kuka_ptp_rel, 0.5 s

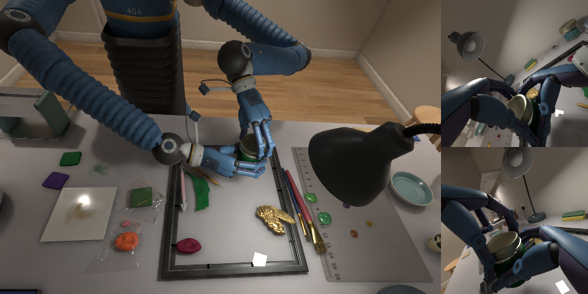R joints 99 -5 -114 62 -148 -22 -44, 753 459 849, -52 78 -35, 80 58 12, 79, tips 14 -4 145, 23 90 142, 6 89 143, -9 36 58. L joints 57 60 -39 117 28 -92 61, 752 456 885, 21 17 -96, -86 -43 -26, 82, tips 16 9 142, 24 -88 143, 6 -89 143, -9 -35 58. Torso joints 237. Camera 1150 332 1358, -63 6 -77, 1 100 7

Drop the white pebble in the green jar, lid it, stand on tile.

R: GRIP(63.5)
L: PTP_REL {A1 -0.77, A2 0.06, A3 -0.14, A4 -0.06, A5 -0.51, A6 0.67, A7 0.35}
L: GRIP(67.7)
L: SET_thumb({thumb_x -1.6, thumb_y -0.5, thumb_z -0.2})
